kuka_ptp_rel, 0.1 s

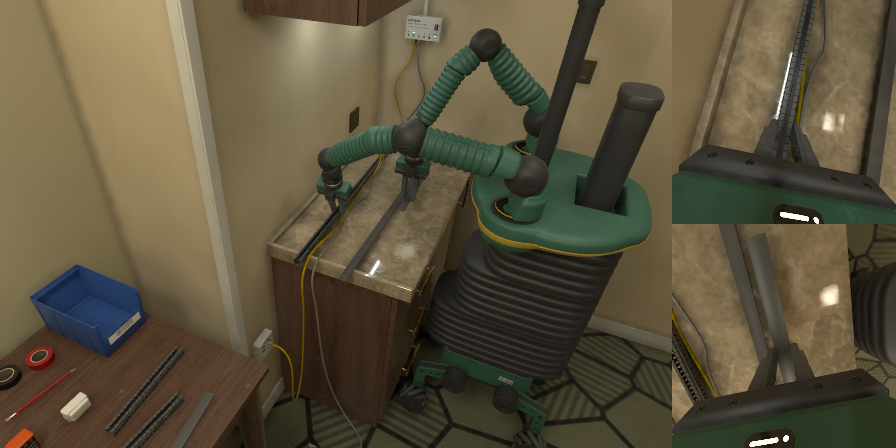R joints -16 38 12 115 -16 28 -51, 420 -25 111, 1 0 -100, -100 -1 -1, 25. L joints 14 72 28 60 -9 51 -88, 635 111 73, 2 -33 -94, -100 -1 -2, 24. Torso joints 668. Base. Camera 77 1329 999, 34 -73 -60, -90 -43 1

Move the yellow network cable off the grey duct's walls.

R: PTP_REL {A1 -1.69, A2 0.63, A3 -0.99, A4 2.03, A5 -0.57, A6 -2.75, A7 1.66}
R: GRIP(0.0)
L: PTP_REL {A1 0.00, A2 0.23, A3 0.07, A4 -0.45, A5 -0.01, A6 0.33, A7 -0.23}
L: GRIP(14.5)
